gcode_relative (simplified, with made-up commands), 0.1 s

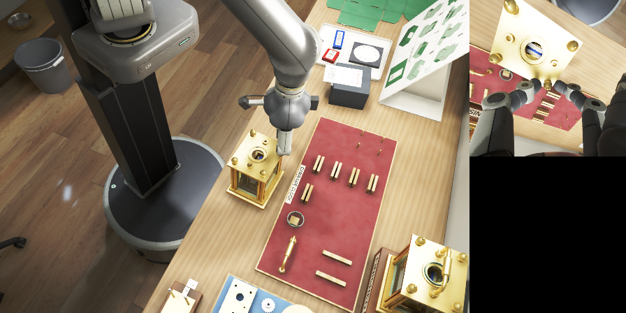R 525 57 167, 0 0 -100, -63 77 0, 21, tips 0 -23 176, 30 122 159, 0 22 178, -30 124 157. Base. Camera 799 -410 885, -38 41 -83, 75 66 -1

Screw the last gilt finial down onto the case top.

G91 G1 X0.0 Y0.0 Z0.0 A0.0 B0.0 C11.3 S21.6
